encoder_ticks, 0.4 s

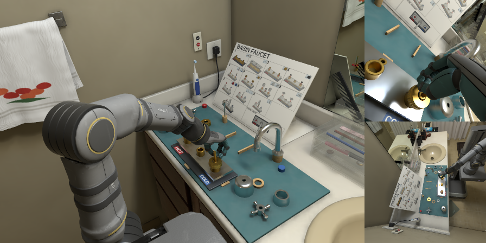R joints 100 -3 44 127 -42 31 72, 235 -357 81, 3 -2 -100, -10 -99 2, 0, tips 15 40 100, 20 49 104, 6 52 105. Torso joints 450. Base. Camera -302 -14 630, 77 -35 -54, -47 -87 -11
3190,2009,2548,3492,1573,2398,2870,0,15,40,100,20,49,104,6,52,105,450,0,0,2048

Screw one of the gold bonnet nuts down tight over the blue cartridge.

3189,2013,2549,3492,1571,2402,2869,56,12,3,104,20,74,105,6,75,105,450,0,0,2048
